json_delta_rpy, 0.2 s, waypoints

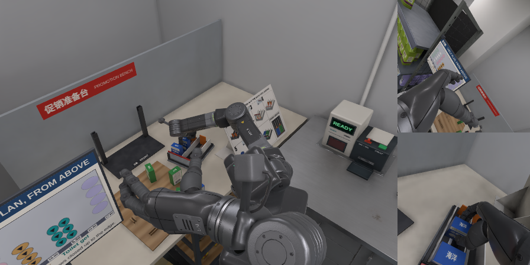R 536 -550 978, 18 -6 -98, -13 -99 4, 37, tips 14 21 125, 24 73 126, 6 73 126, -10 40 65, -22 40 58. L 140 180 1668, 64 -75 -18, -74 -66 11, 96, tips 15 12 123, 21 -106 124, 4 -106 125, -13 -107 122, -28 -104 102. Base. Camera -58 431 1999, 35 -68 -65, -91 -41 -6

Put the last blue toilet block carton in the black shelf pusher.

{"right": {"position": {"x": -2.2, "y": 3.9, "z": 27.2}, "rotation": {"roll": 0.0, "pitch": 0.0, "yaw": -0.5}, "thumb": {"thumb_x": 0.1, "thumb_y": -0.2, "thumb_z": 0.0}, "index": {"index_x": 0.0, "index_y": -0.1, "index_z": 0.0}, "middle": {"middle_x": 0.0, "middle_y": -0.1, "middle_z": 0.0}, "ring": {"ring_x": 0.0, "ring_y": 0.0, "ring_z": 0.9}, "little": {"little_x": 1.0, "little_y": 0.0, "little_z": 1.0}}, "left": {"position": {"x": -0.1, "y": -0.2, "z": 0.1}, "thumb": {"thumb_x": 0.0, "thumb_y": -0.1, "thumb_z": 0.0}, "middle": {"middle_x": 0.0, "middle_y": 0.1, "middle_z": 0.0}}, "base": {"forward": 0.0, "left": 0.1, "turn_left": 0.0}}
